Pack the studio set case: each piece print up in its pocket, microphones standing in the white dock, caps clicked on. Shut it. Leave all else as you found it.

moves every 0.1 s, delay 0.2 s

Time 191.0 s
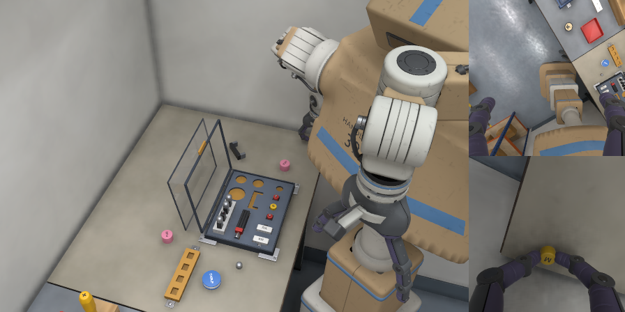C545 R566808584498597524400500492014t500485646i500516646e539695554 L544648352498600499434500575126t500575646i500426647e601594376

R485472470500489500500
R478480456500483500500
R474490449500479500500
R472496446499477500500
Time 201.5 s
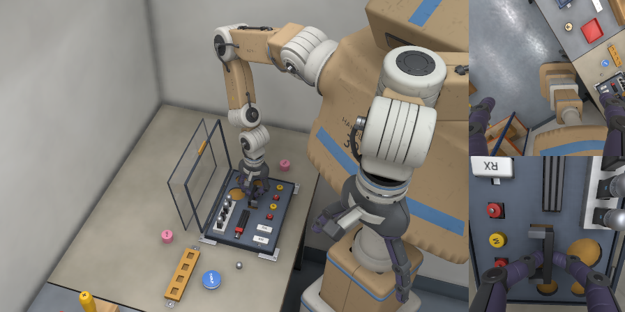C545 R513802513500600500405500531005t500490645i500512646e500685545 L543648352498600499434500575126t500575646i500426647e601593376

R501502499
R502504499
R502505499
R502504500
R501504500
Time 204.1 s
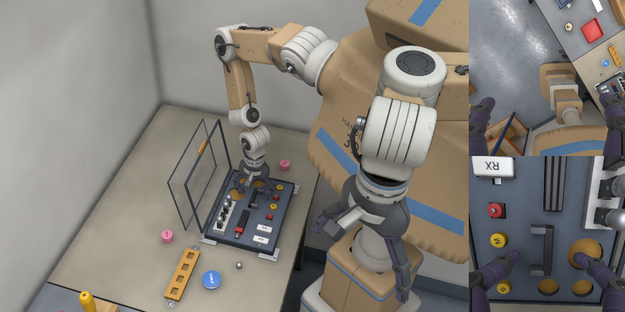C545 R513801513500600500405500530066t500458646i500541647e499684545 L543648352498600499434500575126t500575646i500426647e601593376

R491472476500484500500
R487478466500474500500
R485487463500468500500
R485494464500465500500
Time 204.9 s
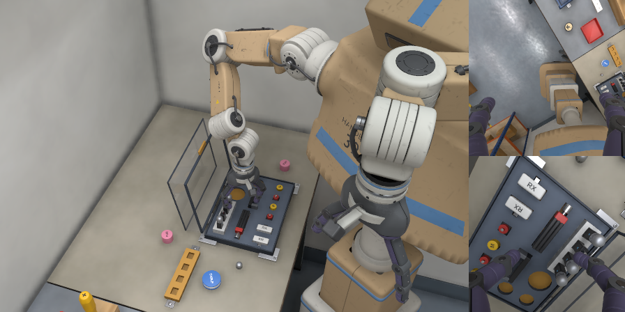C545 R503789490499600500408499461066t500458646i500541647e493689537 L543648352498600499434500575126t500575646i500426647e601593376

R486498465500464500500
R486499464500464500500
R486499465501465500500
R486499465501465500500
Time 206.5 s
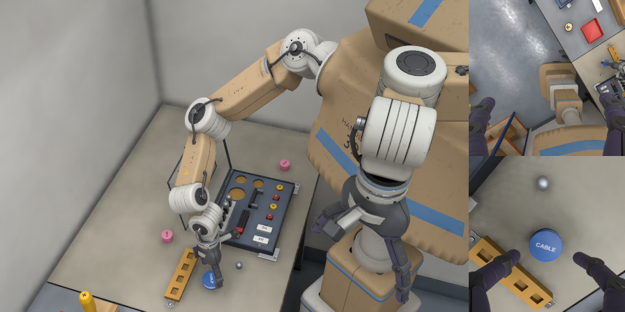C545 R482803442501600500546499411066t500458646i500541647e485706490 L543648352498600499434500575126t500575646i500426647e601593376

hold
R501498500
hold
R501499501
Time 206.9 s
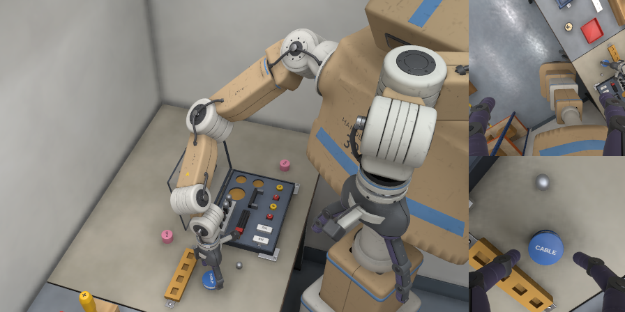C545 R482804442500600499546499411066t500458646i500541647e485706490 L543648352498600499434500575126t500575646i500426647e601593376

R501502501501500500500
R501506502
R502508500
R502508500
R502507500500501501500
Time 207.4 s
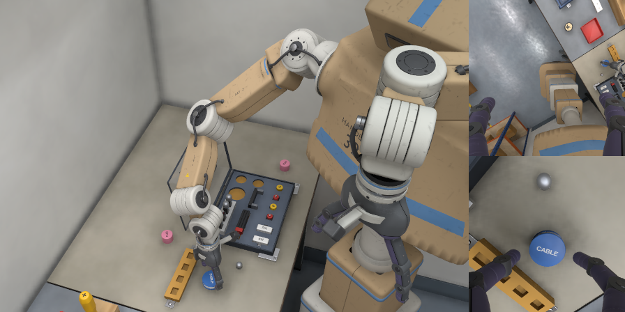C545 R482806443500600500546500411066t500458646i500541647e486707489 L543648352498600499434500575126t500575646i500426647e601593376

R501504501
R501501500
hold
hold
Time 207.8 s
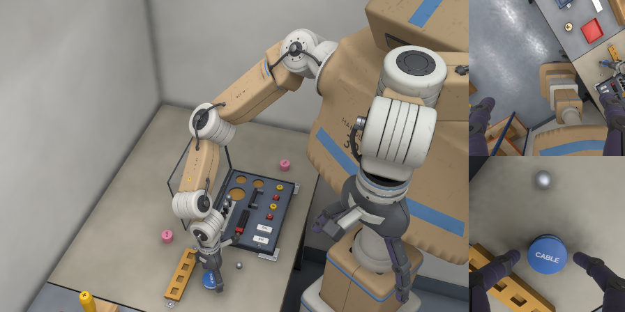C545 R482809443500600500545500411066t500458646i500541647e487708488 L543648352498600499434500575126t500575646i500426647e601593376

hold
hold
hold
R502498500
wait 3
Rt500512500i500488500
hold
Rt500512500i500488500
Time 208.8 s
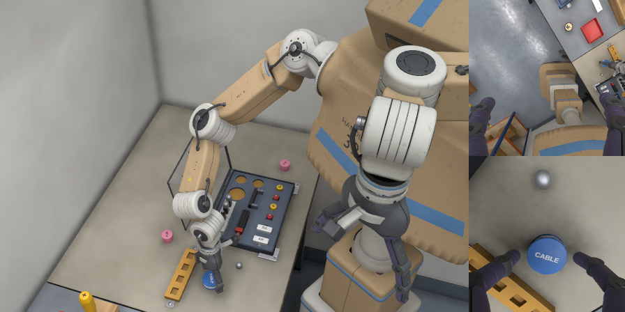C545 R483809443500600500545500411062t500461646i500539647e487708488 L543648352498600499434500575126t500575646i500426647e601593376

Rt500502499i500497499
Rt500504499i500492498
Rt500505499
R502492500t500506499i500491498
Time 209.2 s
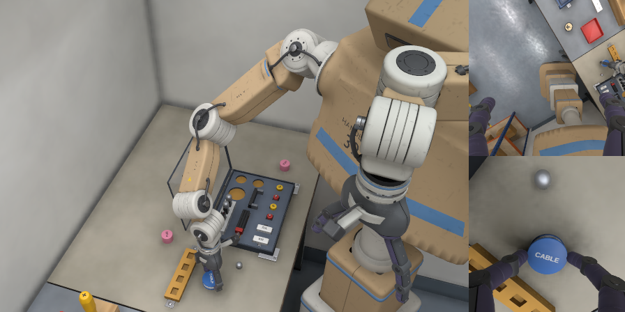C545 R483809443500600500545500411048t500468646i500532647e487708488 L543648352498600499434500575126t500575646i500426647e601593376

R502480500
R507470509t500506499
R515467523
R524475538
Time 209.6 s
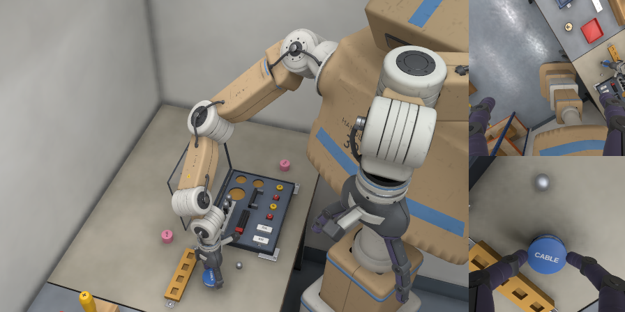C545 R483802444499600500545500411047t500468646i500532646e485706492 L543648352498600499434500575126t500575646i500426647e601593376

R530486550
R531496556
R529499559
R525499559500499499500
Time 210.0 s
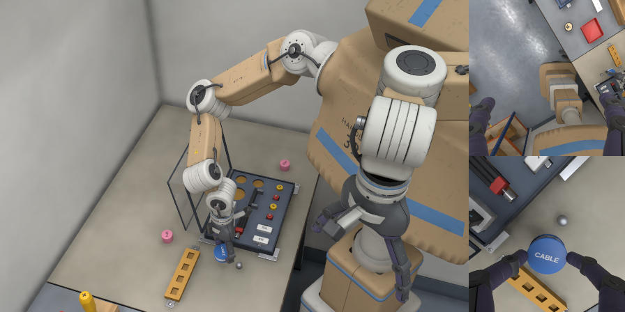C545 R494796462499600500545500411046t500468646i500532646e486702510 L543648352498600499434500575126t500575646i500426647e601593376

R523498561
R521498560
R521499562
R515499562
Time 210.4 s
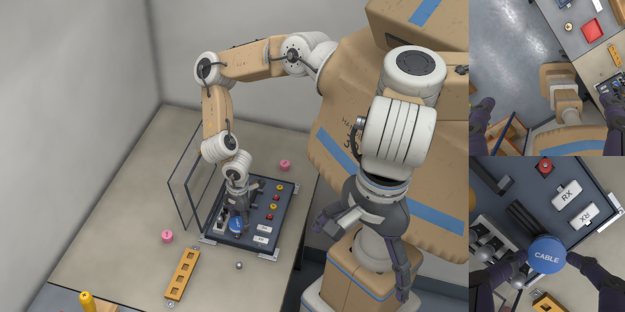C545 R503796487500600500546500411046t500468646i500532646e490692530 L543648352498600499434500575126t500575646i500426647e601593376

R507498563
R495500555
R485505544
R483510528
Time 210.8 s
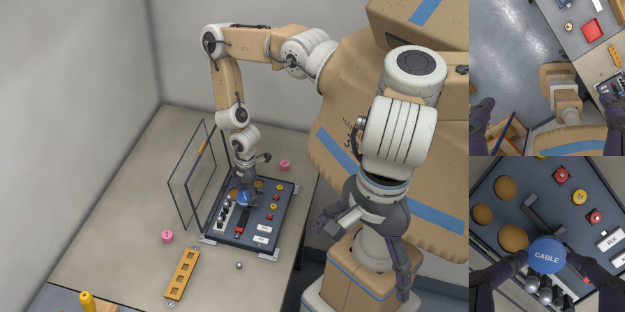C545 R506796512500600500546500411046t500468646i500532646e493679542 L544648352498600499434500575126t500575646i500426647e601593376

R490514514
R497513505
hold
R502500500
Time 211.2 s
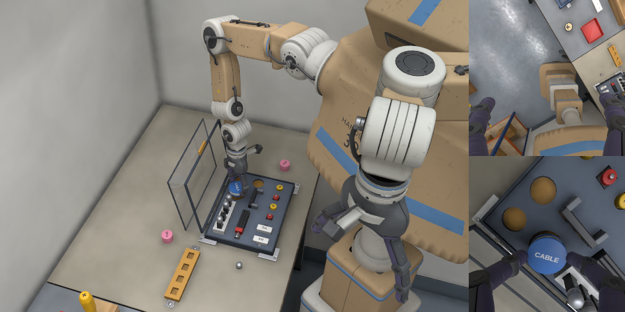C545 R500801519500600500546500411046t500468646i500532646e493679542 L543648352498600499434500575126t500575646i500426647e601593376

hold
hold
R501501500
R500504500
R501505499
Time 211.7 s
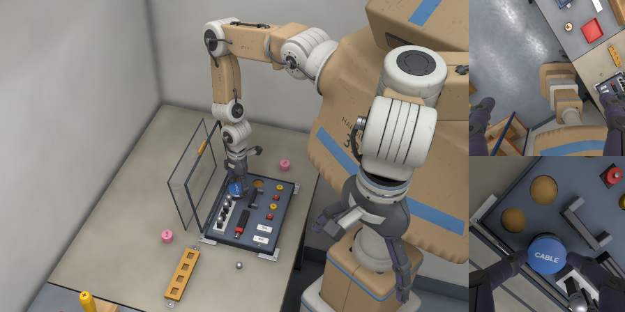C545 R500802520500600500546500411046t500468646i500532646e494680542 L543648352498600499434500575126t500575646i500426647e601593376

R501504499
R501503500
R501503500
hold
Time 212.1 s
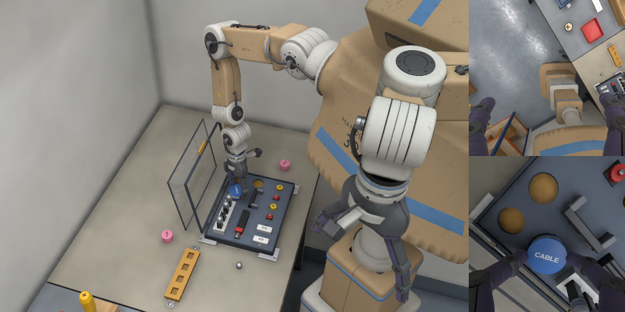C545 R500804519500600500546500411046t500468646i500532646e494682541 L543648352498600499434500575126t500575646i500426647e601593376

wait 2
Rt500503499i500496499
Rt500499500i500499500
Rt500498500i500502500
Rt500496500i500504500
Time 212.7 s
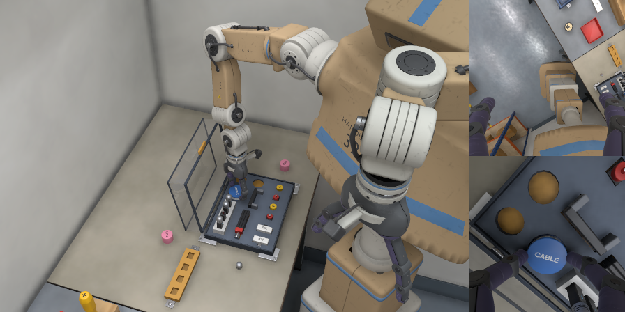C545 R500805519500600500546500411048t500468646i500532646e494683541 L543648352498600499434500575126t500575646i500426647e601593376

Rt500496500i500505500
Ri500503500
hold
Ri500501500
R501497500
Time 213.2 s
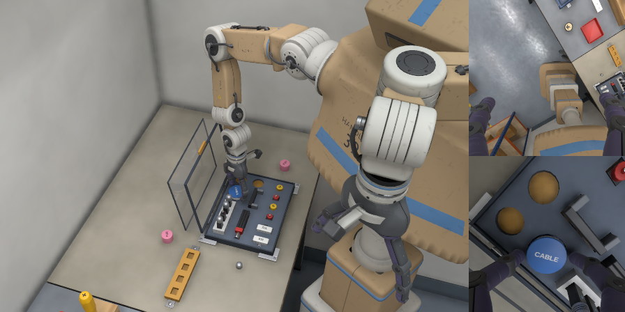C545 R500805519500600500546500411057t500463646i500536646e494683541 L543648352498600499434500575126t500575646i500426647e601593376

R501495500
R501492500
R502491500
R505488502
R511485507
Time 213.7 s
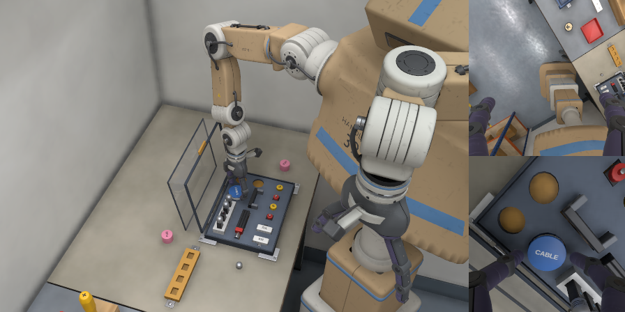C545 R500803519500600500546500411057t500463646i500537646e494681542 L543648352498600499434500575126t500575646i500426647e601593376

R521485516500497500500
R534490525500492500500
R544494533500487500500
R550497538499484500500
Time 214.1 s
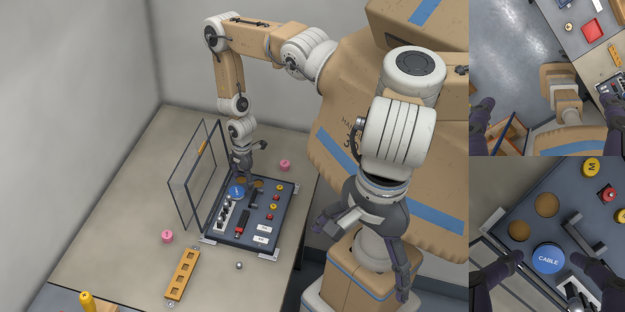C545 R508798525500600500550500413057t500463646i500537646e494676544 L543648352498600499434500575126t500575646i500426647e601593376

R550498538499484501500
R550499538500484501500
R546500535500485501500
R540502530500488500500
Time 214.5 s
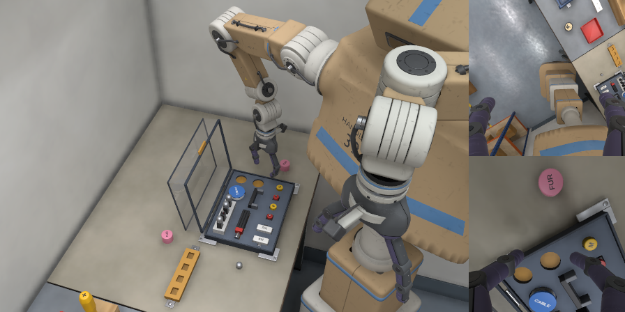C545 R527798541500600500568500427057t500463646i500537646e500679548 L544648352498600499434500575126t500575646i500426647e601593376

R530504522500493500500
R520507514
R511507507e508513499
R505504502
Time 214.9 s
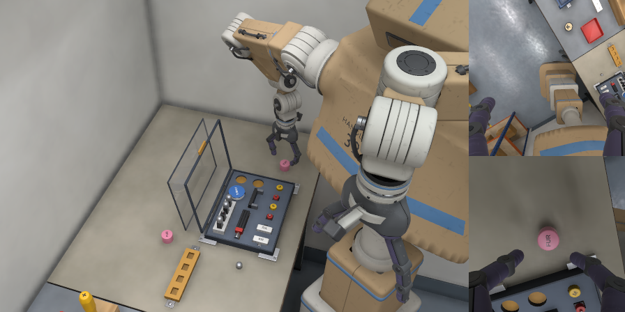C545 R540800551500600500576499435057t500463646i500537646e507685550 L544648352498600499434500575126t500575646i500426647e601593376

hold
hold
hold
hold
hold
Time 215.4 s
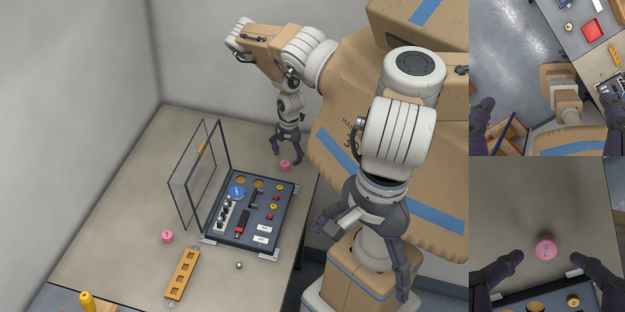C545 R541801551500600500576500435057t500463646i500537646e508686550 L543648352498600499434500575126t500575646i500426647e601594376

R501500500
hold
R501499500
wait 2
R500504500500500501500t500505500i500495500
R500510500t500504500
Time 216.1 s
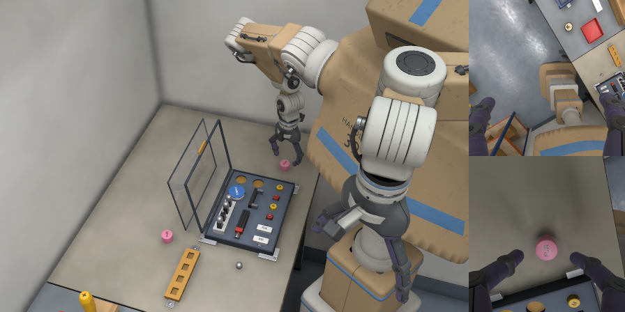C545 R541801551500600500576500435057t500463646i500537646e508686550 L543648352498600499434500575126t500575646i500426647e601594376

R500513500t500504500
R500512500t500503499i500495499
R501509499t500501500i500499500
R501506499
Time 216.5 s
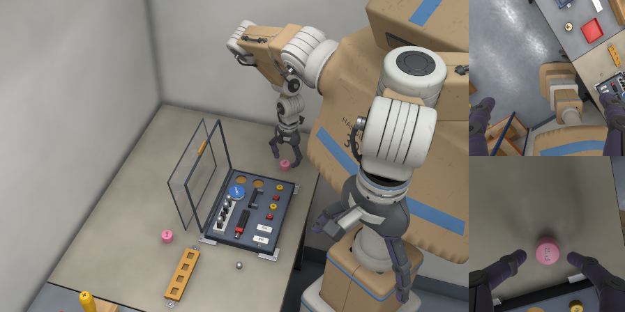C545 R540806552500600500576500435049t500467646i500532646e510690549 L543648352498600499434500575126t500575646i500426647e601594376

R501503500
hold
hold
hold
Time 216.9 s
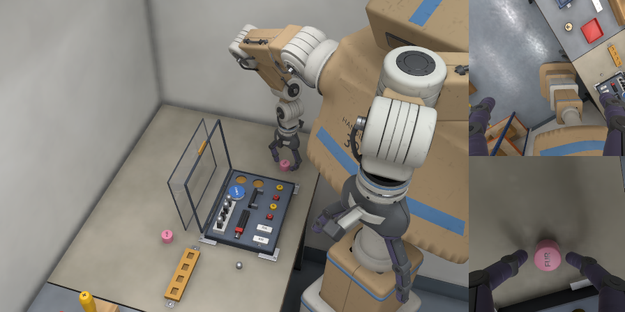C545 R540808551500600500576500435047t500468646i500532646e511692548 L543648352498600499434500575126t500575646i500426647e601594376

Rt500512500i500488500
hold
Rt500512500i500488500
Rt500502499i500497499
Rt500508497i500488496
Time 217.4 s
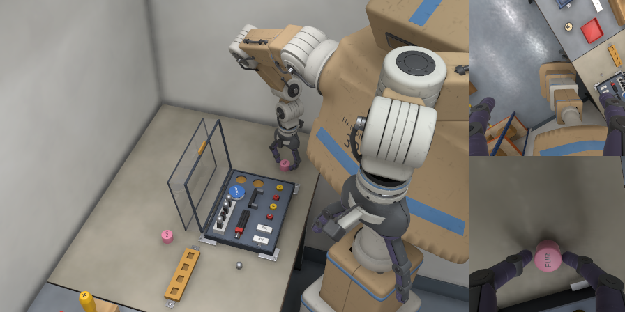C545 R540808552500600500576500435030t500477646i500524647e511691548 L543648352498600499434500575126t500575646i500426647e601594376

Rt500514494i500479491
Rt500517493i500475490
hold
R501493499t500517493i500475490
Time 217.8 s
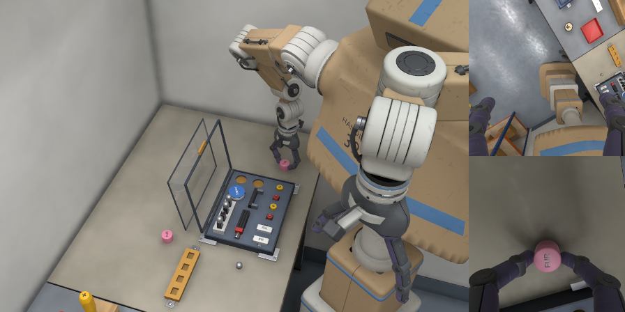C545 R540808552500600500576500435027t500478646i500522646e511691548 L543648352498600499434500575126t500575646i500426647e601594376

R500483499t500517494
R493473496500497500500
R480470490500492500500
R465474484500487500500
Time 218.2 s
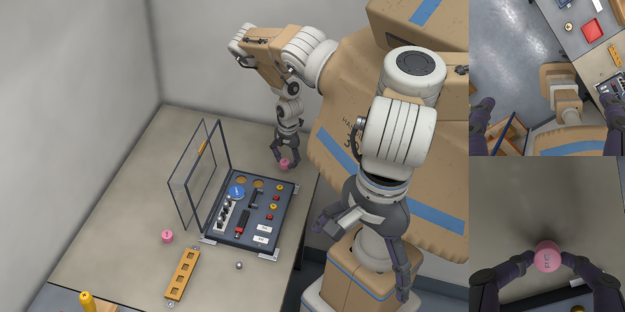C545 R540804551500600500576500435027t500479645i500522646e508687549 L543648352498600499434500575126t500575646i500426647e601594376

R455485479500484500500
R448493476499483500500
R449498477500483500500
R455502479500485500500
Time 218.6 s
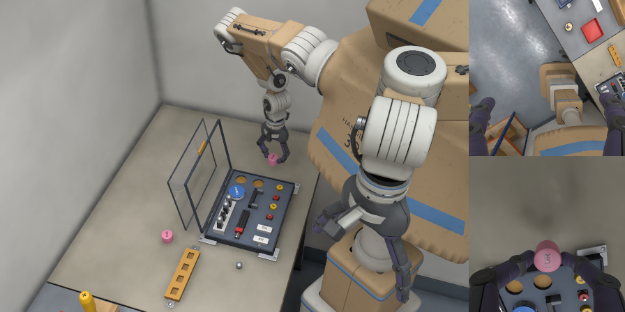C545 R524796544499600500587501451027t500479645i500522646e498675547 L543648352498600499434500575126t500575646i500426647e601594376

R463506482500489500500
R473510488500494500500
R486513493
R496511497500499500500
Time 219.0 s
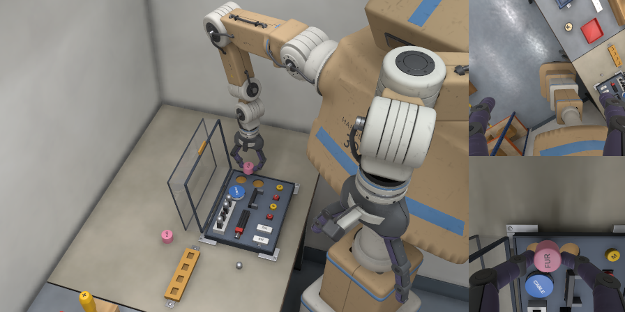C545 R506798536499600500595501468027t500479645i500522646e495674545 L543648352498600499434500575126t500575646i500426647e601593376

hold
hold
hold
R501499500
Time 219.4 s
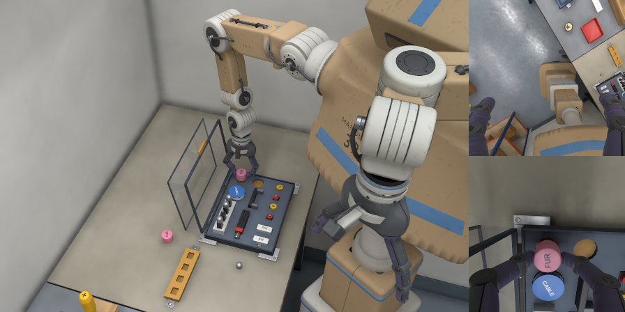C545 R504802535500600500595500470027t500479645i500522646e495676545 L543648352498600499434500575126t500575646i500426647e601593376

hold
R501502500
R501504500
R501504500
R501504500
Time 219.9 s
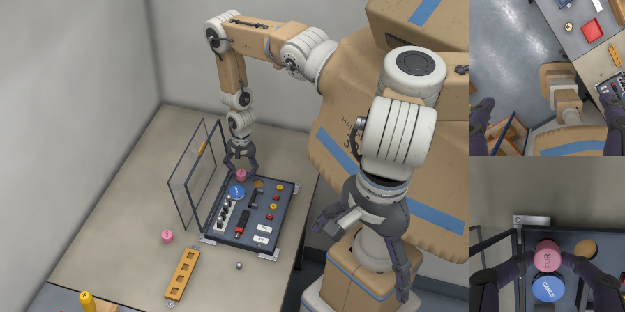C545 R504803535500600500595500470027t500479645i500522646e495678544 L543648352498600499434500575126t500575646i500426647e601593376

R501504500
R501503500
hold
hold
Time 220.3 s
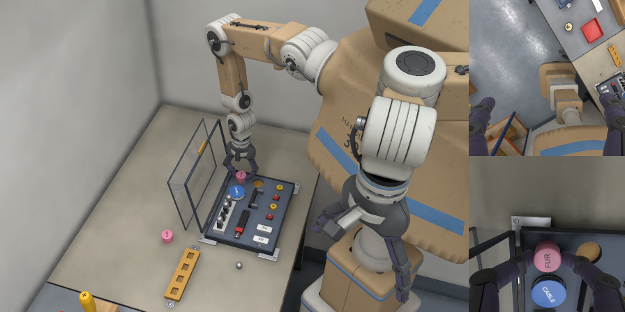C545 R503805535500600500595500470027t500479645i500522646e496680544 L543648352498600499434500575126t500575646i500426647e601593376

hold
R501499500t500509497i500487496
Rt500501500i500499500
Rt500498500i500502500
Rt500496500i500504500
Rt500493500i500506500
Rt500493500i500506500
Ri500503500
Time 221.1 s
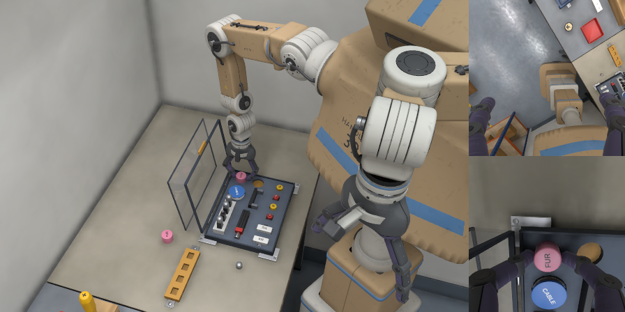C545 R503806535500600500595500470034t500475646i500526646e496680544 L543648352498600499434500575126t500575646i500426647e601593376

hold
R501496500
R501492500t500497501
R501489500t500497501
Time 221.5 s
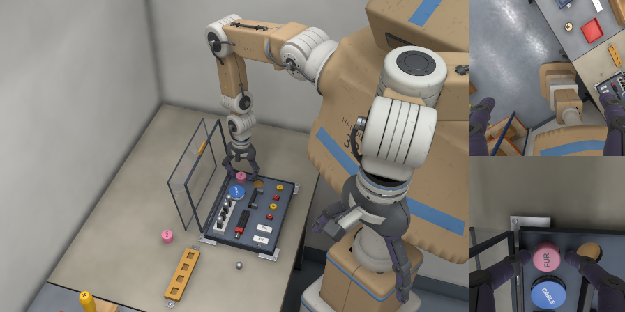C545 R504805535500600500595500470042t500471645i500530646e496680544 L543648352498600499434500575126t500575646i500426647e601593376

R501486500t500499500
R502480500t500501500
R503473499
R510471490
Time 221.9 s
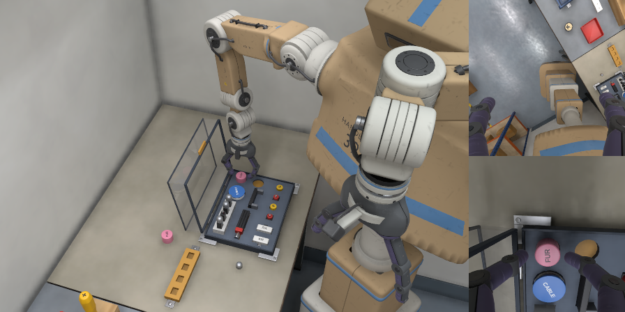C545 R503801535499600500595501470045t500468646i500530646e494674545 L543648352498600499434500575126t500575646i500426647e601593376

R521475475501499500500
R523482460501498499500
R515490449502497499500
R503497445502496499500
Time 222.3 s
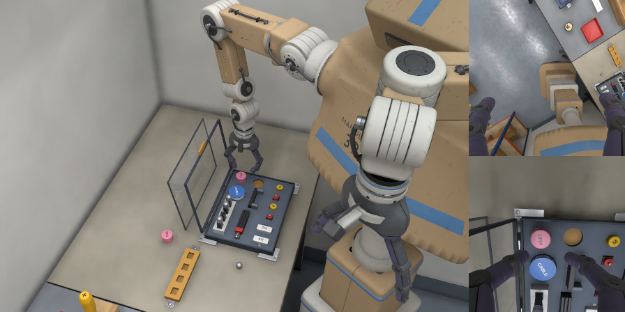C545 R509790528500600501596501471044t500470646i500530646e493668545 L543648352498600499434500575126t500575646i500426647e601593376

R495499446502496499500
R490499450502496499500
R486499450503496499500e488536471
R484499447503495499500e486539461
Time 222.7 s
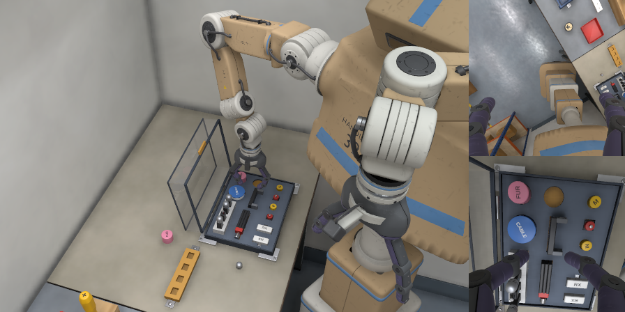C545 R509789507501600503597500475043t500470646i500530646e491679540 L543648352498600499434500575126t500575646i500426647e601593376

R483499446504495500500e485539452
R482499443504495500500e485536444
R480499441504495500500e482525436
R475499443504495499500e478509432
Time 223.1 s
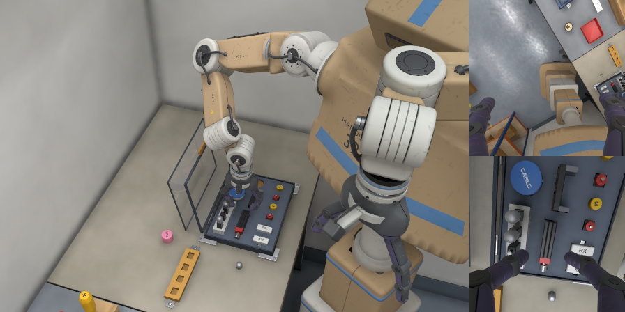C545 R502789485501600507598500482043t500470646i500530646e486694523 L543648352498600499434500575126t500575646i500426647e601593376

R468498445504495499500e476494430
R460498454504495500500e479484437
R452498464504495501500e486483449
R446498478504494501500e492486464
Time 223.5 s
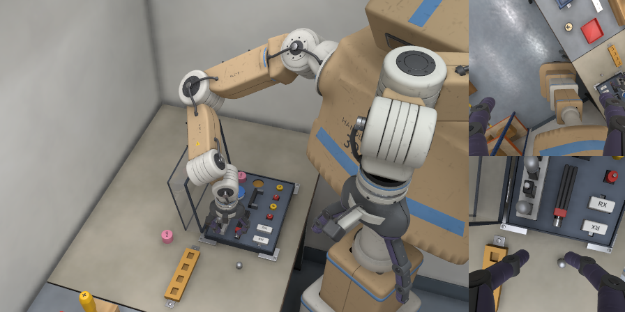C545 R490789463502599512599499489043t500470646i500530646e477694496 L543648352498600499434500575126t500575646i500426647e601593376

R441498491503494500500
R439498504503495500500
R441498513503495501500
R444498519503495501500
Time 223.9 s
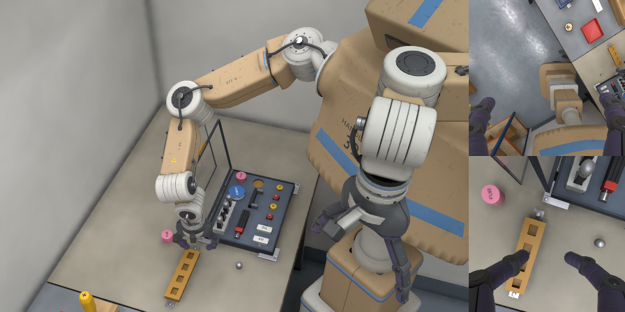C545 R467789455501598517600499497043t500470646i500530646e474689484 L543648352498600499434500575126t500575646i500426647e601593376

R449498524503495501500
R467499531503495501500
R492501540502496502500
R511510543502497502500
